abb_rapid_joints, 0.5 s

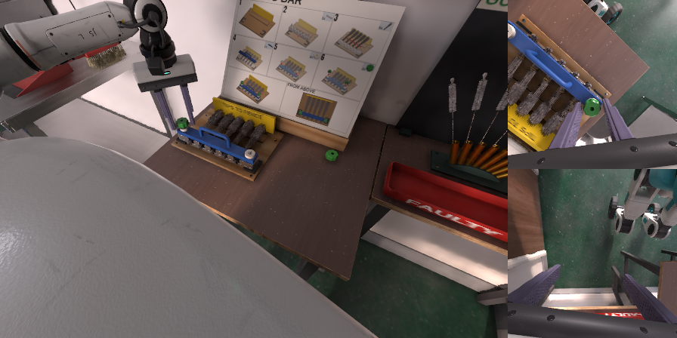R joints 117 76 -87 120 -69 112 -132, 330 -345 224, 0 0 -100, 0 100 0, 128. L joints 45 86 -40 101 -92 95 -106, 379 496 73, -1 0 -100, -87 50 0, 43. Torso joints 257. Base. Head 38 52. Camera 129 46 459, 49 38 -78, 62 -79 0
T_ROB_R: MoveAbsJ [117.3,76.3,-87.0,120.0,-68.5,111.8,-131.9], vmax, fine, tool0;
T_ROB_R: g_MoveTo 128.0;
T_ROB_L: MoveAbsJ [44.6,85.8,-40.2,101.2,-91.7,95.2,-105.9], vmax, fine, tool0;
T_ROB_L: g_MoveTo 42.6;
Set_torso [256.8];
Set_base [0.0,0.0,0.0];
Set_head [38.0,51.7];

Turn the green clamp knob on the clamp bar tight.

T_ROB_L: MoveAbsJ [43.4,86.3,-39.3,101.3,-91.4,94.6,-43.1], vmax, fine, tool0;
